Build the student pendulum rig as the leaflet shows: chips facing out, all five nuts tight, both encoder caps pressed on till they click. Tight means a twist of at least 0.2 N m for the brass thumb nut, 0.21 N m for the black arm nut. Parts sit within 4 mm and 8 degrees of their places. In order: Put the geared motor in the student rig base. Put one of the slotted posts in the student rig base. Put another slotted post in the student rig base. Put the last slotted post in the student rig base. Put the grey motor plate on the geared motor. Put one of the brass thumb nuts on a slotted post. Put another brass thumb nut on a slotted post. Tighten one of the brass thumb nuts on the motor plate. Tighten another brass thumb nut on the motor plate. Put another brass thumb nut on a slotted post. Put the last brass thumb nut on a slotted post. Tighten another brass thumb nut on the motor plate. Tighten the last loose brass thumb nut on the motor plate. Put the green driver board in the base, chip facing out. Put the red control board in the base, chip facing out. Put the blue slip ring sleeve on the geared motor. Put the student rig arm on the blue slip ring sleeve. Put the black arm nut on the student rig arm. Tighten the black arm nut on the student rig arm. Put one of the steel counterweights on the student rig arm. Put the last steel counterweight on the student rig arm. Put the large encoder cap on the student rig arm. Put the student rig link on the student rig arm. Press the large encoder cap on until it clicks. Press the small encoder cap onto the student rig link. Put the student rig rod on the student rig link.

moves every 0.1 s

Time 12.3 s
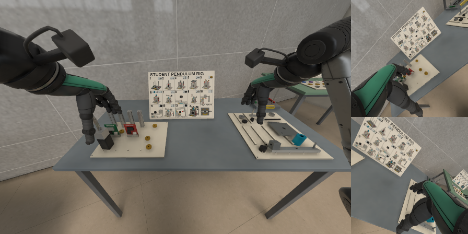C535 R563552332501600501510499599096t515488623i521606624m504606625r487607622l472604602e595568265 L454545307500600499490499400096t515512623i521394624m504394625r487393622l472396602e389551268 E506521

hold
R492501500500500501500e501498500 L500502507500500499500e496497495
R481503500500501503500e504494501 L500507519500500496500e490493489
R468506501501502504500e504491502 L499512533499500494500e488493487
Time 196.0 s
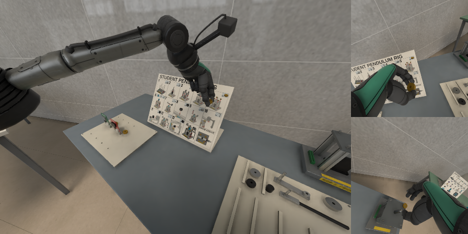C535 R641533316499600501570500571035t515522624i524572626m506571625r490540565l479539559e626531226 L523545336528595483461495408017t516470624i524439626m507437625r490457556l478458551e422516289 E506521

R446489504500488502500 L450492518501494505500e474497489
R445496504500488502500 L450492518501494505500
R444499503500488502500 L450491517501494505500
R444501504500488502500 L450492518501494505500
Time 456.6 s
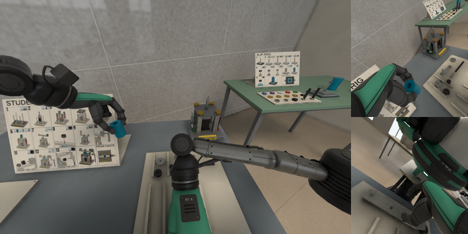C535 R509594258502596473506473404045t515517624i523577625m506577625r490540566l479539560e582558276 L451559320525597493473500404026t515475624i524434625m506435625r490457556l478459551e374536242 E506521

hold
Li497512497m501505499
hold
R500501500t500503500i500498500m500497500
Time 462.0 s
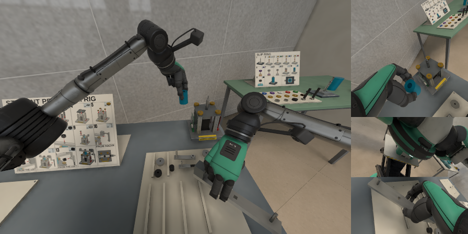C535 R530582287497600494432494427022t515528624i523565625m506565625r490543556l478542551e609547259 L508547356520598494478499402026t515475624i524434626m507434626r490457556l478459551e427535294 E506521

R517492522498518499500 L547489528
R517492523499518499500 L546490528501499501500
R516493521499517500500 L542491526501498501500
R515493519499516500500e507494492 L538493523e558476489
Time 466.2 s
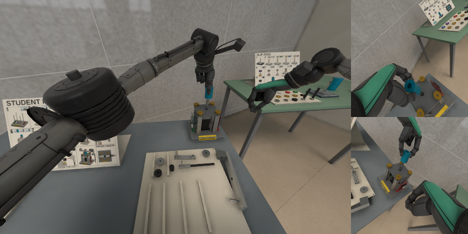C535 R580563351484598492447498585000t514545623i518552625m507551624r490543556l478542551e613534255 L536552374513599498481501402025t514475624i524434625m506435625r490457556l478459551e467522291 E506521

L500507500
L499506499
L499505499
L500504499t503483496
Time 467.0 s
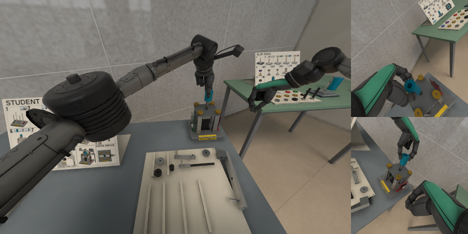C535 R580563351484598492447498585000t514545623i518552625m507551624r490543556l478542551e613534255 L536556374513599499481501402025t515475624i525434625m506435625r490457556l478459551e465524292 E506521

L499501501
hold
hold
L499500499
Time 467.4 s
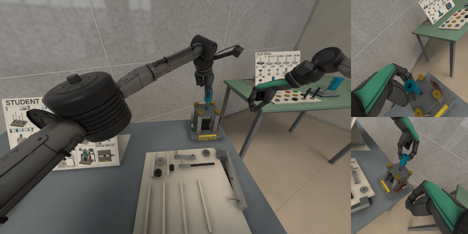C535 R580563351484598492447498585000t514545623i518552625m507551624r490543556l478542551e613534255 L536556374513599498481501402025t515475624i525434625m506435625r490457556l478459551e465524292 E506521

hold
L500498498
L501499498
hold
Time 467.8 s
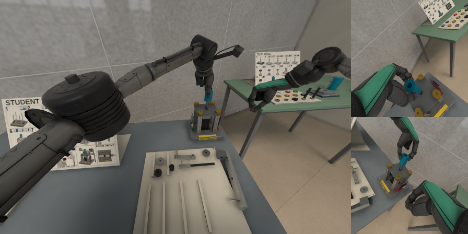C535 R580563351484598492447498585000t514545623i518552625m507551624r490543556l478542551e613534255 L536556374513599499481501402025t515475624i525434625m506435625r490457556l478459551e464524292 E506521

L501499500
L501499501
L500499501
Lt504482496
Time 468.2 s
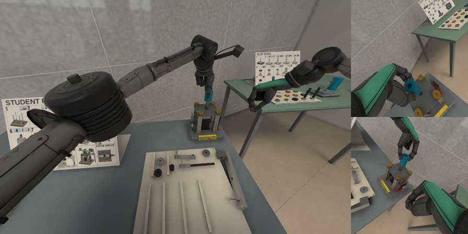C535 R580563351484598492447498585000t514545623i518552625m507551624r490543556l478542551e613534255 L536556374513599498481501402025t515475624i525434625m506435625r490457556l478459551e465524292 E506521

hold
L499500499
hold
L500500499
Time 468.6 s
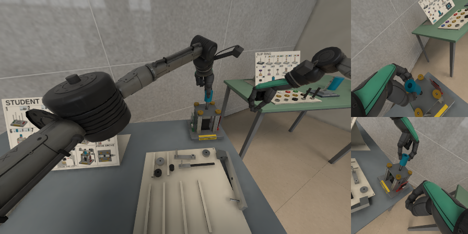C535 R580563351484598492447498585000t514545623i518552625m507551624r490543556l478542551e613534255 L536556374513599498481501402025t516475625i525434625m506435625r490457556l478459551e464524292 E506521

hold
Lt502483495
hold
hold
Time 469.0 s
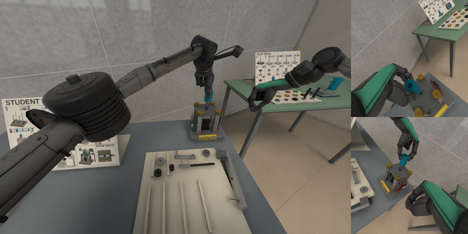C535 R580563351484598492447498585000t514545623i518552625m507551624r490543556l478542551e613534255 L536556374513599498481501402025t516475624i525434625m506435625r490457556l478459551e464524292 E506521

L500507499
L500516499
L500521500
L500521500
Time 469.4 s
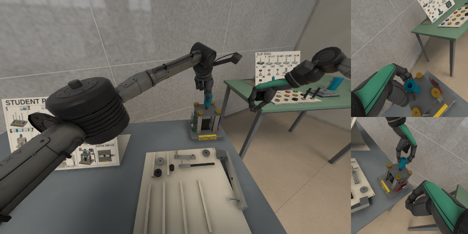C535 R580563351484598492447498585000t514545623i518552625m507551624r490543556l478542551e613534255 L536562374513599499481501402025t516475624i525434625m506435625r490457556l478459551e463527293 E506521

L500518499
L500514499
L500507499
L500502499
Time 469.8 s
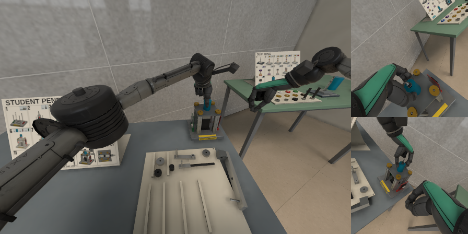C535 R580563351484598492447498585000t514545623i518552625m507551624r490543556l478542551e613534255 L536568374513599499481501402025t516475624i525434625m506435625r490457556l478459551e461530294 E506521

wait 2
Lt501492498i499506498m500503499
Lt500501500i500501500m500501500
Li500499500m500499500
Lt500501500i500498500m500498500
Lt500502500i500498500m500497500
Lt500503500i500498500m500497500
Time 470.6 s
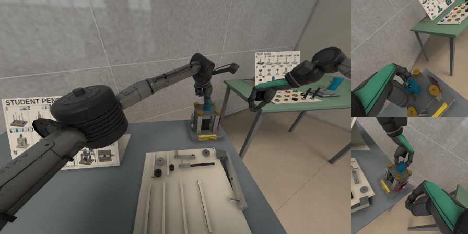C535 R580563351484598492447498585000t514545623i518552625m507551624r490543556l478542551e613534255 L536568374513599498481501402030t516477624i525431625m506433626r490457556l478459551e461530294 E506521

Lt500508500i499492500m500489500r500501504l500500502
Li499491500l500501503
Lr500502507l501502506
Ll500501504
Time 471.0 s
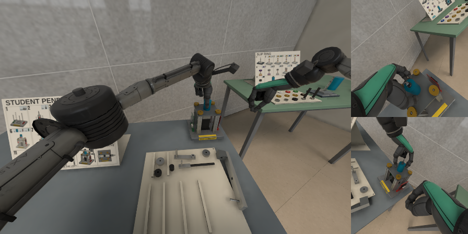C535 R580563351484598492447498585000t514545623i518552625m507551624r490543556l478542551e613534255 L536568374513599498481501402047t515484624i524422625m506422626r490459561l478460554e461530294 E506521

Lr499499503l500500503
Lr500500502l500500502
Lr500500502
Lr500501502
L500492500l501500501
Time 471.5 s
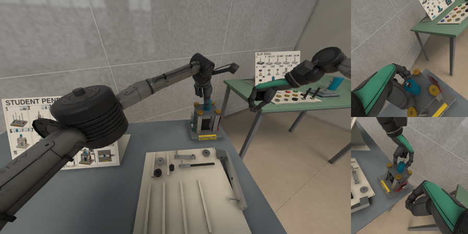C535 R580563351484598492447498585000t514545623i518552625m507551624r490543556l478542551e613534255 L536568374513599498481501402048t515485624i524422625m506422626r490459565l478460558e461530294 E506521

L500480500
L501467497500502500500t500495500i500505500m500506500l500501501
L502460492501506501500e501479496
L503465485502510501500t499495500i500505500m500506500l500500501
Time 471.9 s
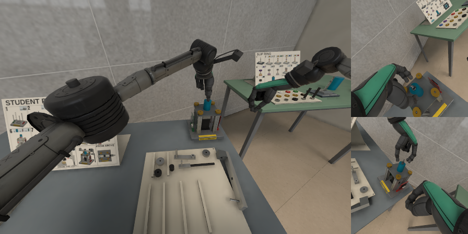C535 R580563351484598492447498585000t514545623i518552625m507551624r490543556l478542551e613534255 L537557373513599498477501403041t516482624i524425625m506426626r490460566l478461559e463524293 E506521

L504478479503515501500t499496500i500505500m500505500
L505491475503518502500t500496500i500504500
L506495474503519502500t500499500i500501500m500501500
L506497474502519502500t500495499i499503499m500503499l500500499
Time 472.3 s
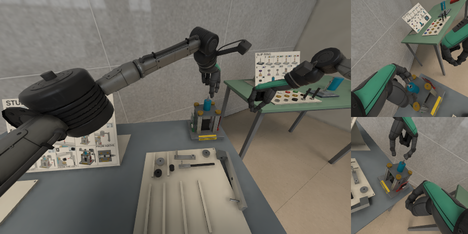C535 R580563351484598492447498585000t514545623i518552625m507551624r490543556l478542551e613534255 L539551363510599500454505411032t515478624i524430625m506431626r490460566l478461560e454523294 E506521

L506497474502519501500t500499500i500501500m500500499l501500500
L506498473502519501500t500497500i500502500m500502500
L506498473503519502500t501492499i500504500m500503499r500500498l500500498
L507499473503519502500t500500501i500499500m500499500r500501500l500501500e491502501
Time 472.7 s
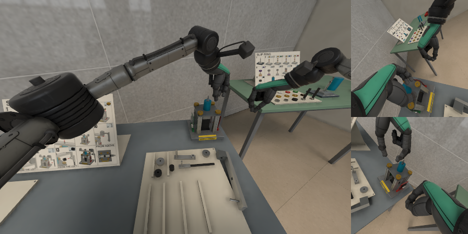C535 R580563351484598492447498585000t514545623i518552625m507551624r490543556l478542551e613534255 L542550352508600502431507428025t515473624i524432625m506433625r490460565l479461559e448525295 E506521

L506500474503519502500t500502500i500498500r500500501l500500501e492502501
L506500473502519501500l500500501e493503501
L506499473502519501500t500502500
L506500474503519502500
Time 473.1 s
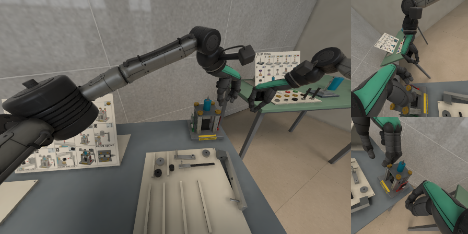C535 R580563351484598492447498585000t514545623i518552625m507551624r490543556l478542551e613534255 L544550341507600504414508450029t515475624i524431625m506431625r490460566l478461560e445526295 E506521

L506504473503519502500
R500500500 L506510473502519502500
L506518473502519502500
L506528474503518502500
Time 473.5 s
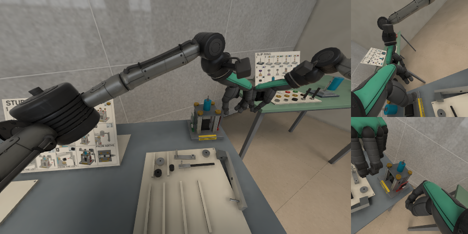C535 R580563352484598492447498585000t514545623i518552625m507551624r490543556l478542551e613534255 L547554330505600507403507476030t515476624i524431625m506431625r490460566l478461560e444530296 E506521

L506539475502517501500
L505547477502516501500e496524500
L504551480502514501500e498524500
L504551482502513501500e498524499
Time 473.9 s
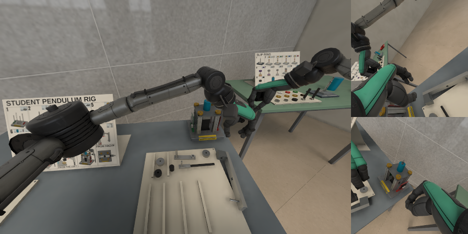C535 R580563352484598492447498585000t514545623i518552625m507551624r490543556l478542551e613534255 L549573320505599509400505500030t515476624i524431625m506431625r490460566l478461560e443540296 E506521

L504552483501512501500
L503546486501509501500
L502538490501506501500
L501525495
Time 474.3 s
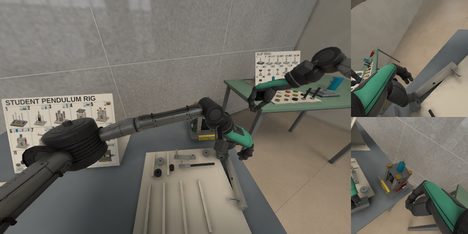C535 R580563351484598492447498585000t514545623i518552625m507551624r490543556l478542551e613534255 L550592314505599510401504514030t515476624i524431625m506431625r490460566l478461560e443550295 E506521

hold
L499502500
hold
hold
